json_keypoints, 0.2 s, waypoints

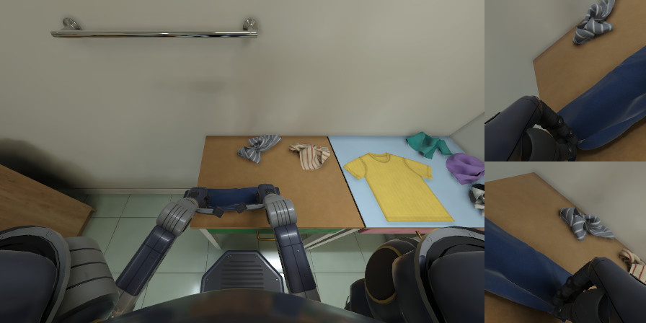R 351 -75 822, 0 3 -100, 100 1 0, 0, tips 15 39 126, 25 49 125, 7 51 127, -10 43 56, -22 42 51. L 337 148 823, 0 -4 -100, -100 0 0, 0, tips 15 -39 126, 24 -48 125, 7 -50 126, -10 -43 56, -22 -42 51. Base. Head 0 54. Camera 104 1 1447, 58 0 -81, 0 -100 0
{"right": {"points": [350.6, -79.0, 942.3, 340.6, -75.0, 822.4, 360.6, -74.9, 822.4], "thumb": [14.9, 39.4, 126.2], "index": [25.1, 48.7, 125.0], "middle": [6.8, 50.9, 126.9], "ring": [-10.0, 42.8, 56.1], "little": [-21.7, 41.5, 51.1]}, "left": {"points": [337.4, 152.6, 942.5, 327.0, 148.1, 822.7, 347.0, 148.2, 822.6], "thumb": [14.7, -38.9, 125.7], "index": [24.2, -48.3, 125.0], "middle": [6.7, -50.2, 126.4], "ring": [-10.4, -42.5, 56.1], "little": [-21.9, -41.5, 51.1]}, "base": [0.0, 0.0, 0.000], "head": [0.002, 0.951]}

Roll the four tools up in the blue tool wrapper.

{"right": {"points": [356.3, -78.6, 955.0, 346.2, -74.6, 835.0, 366.3, -74.5, 835.0], "thumb": [15.8, 55.3, 121.3], "index": [22.5, 42.7, 122.6], "middle": [5.8, 43.7, 123.0], "ring": [-10.1, 43.0, 55.8], "little": [-21.0, 40.7, 51.6]}, "left": {"points": [344.1, 151.9, 955.1, 333.7, 147.6, 835.2, 353.7, 147.7, 835.1], "thumb": [15.8, -52.0, 121.4], "index": [22.4, -43.9, 123.1], "middle": [5.8, -43.5, 122.6], "ring": [-10.6, -42.8, 55.9], "little": [-21.3, -40.7, 51.6]}, "base": [-0.2, -0.1, 0.000], "head": [-0.001, 0.951]}
